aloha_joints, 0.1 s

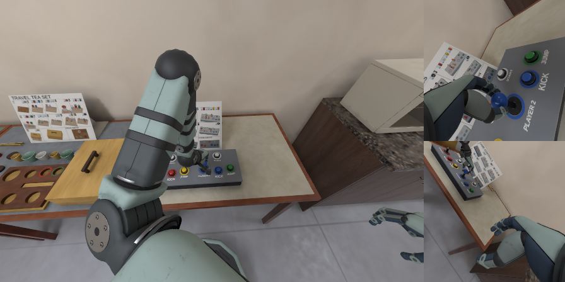R joints 146 78 63 126 67 -24 -81, 393 -259 1132, 0 1 -100, 65 76 0, 53, tips 13 6 105, 20 72 105, 5 72 105, -8 34 55. L joints 131 10 -17 138 -10 44 -7, 394 298 919, 0 0 -100, -97 -24 0, 27, tips 14 -19 104, 20 -58 106, 5 -59 105, -8 -34 48. Torso joints 789. Base. Head 36 49. Camera 118 44 1519, 53 39 -76, 59 -81 0
[2.281, 0.175, -0.291, 2.400, -0.183, 0.773, -0.122, 0.33, 0.014, -0.019, 0.104, 0.020, -0.058, 0.106, 0.005, -0.059, 0.105, -0.008, -0.034, 0.048, 2.550, 1.366, 1.100, 2.206, 1.165, -0.424, -1.407, 0.66, 0.013, 0.006, 0.105, 0.020, 0.072, 0.105, 0.005, 0.072, 0.105, -0.008, 0.034, 0.055, 0.789, 0.000, 0.000, 0.000, 0.630, 0.858]

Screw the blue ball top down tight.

[2.311, 0.367, -0.394, 2.356, -0.470, 0.625, -0.714, 0.15, 0.015, -0.042, 0.098, 0.018, -0.045, 0.102, 0.005, -0.048, 0.101, -0.008, -0.034, 0.048, 2.551, 1.366, 1.100, 2.205, 1.167, -0.425, -1.408, 0.66, 0.013, 0.006, 0.105, 0.020, 0.072, 0.105, 0.005, 0.072, 0.105, -0.008, 0.034, 0.055, 0.789, 0.000, 0.000, 0.000, 0.629, 0.858]
